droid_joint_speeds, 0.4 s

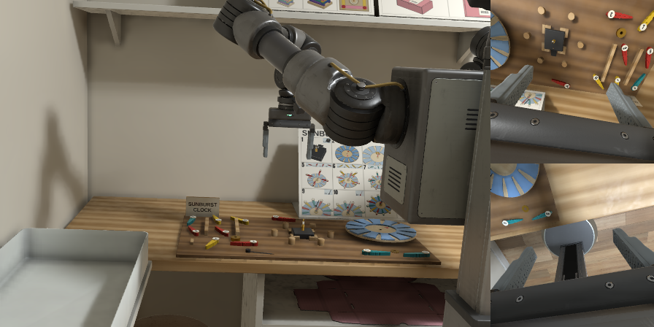R joints 121 19 -95 132 -74 25 -154, 370 -114 258, 0 0 -100, 0 -100 0, 110. L joints 126 37 -125 103 -72 25 147, 524 315 237, 0 0 -100, 7 100 0, 106. Torso joints 712. Camera -963 526 488, 98 -7 -19, -6 -100 5

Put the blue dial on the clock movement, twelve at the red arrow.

[0.00, 0.00, 0.00, 0.00, 0.00, -0.01, 0.00, 0.00, -0.18, -0.40, 0.12, 0.24, 0.27, -0.14, -0.57, 0.38, 0.002]
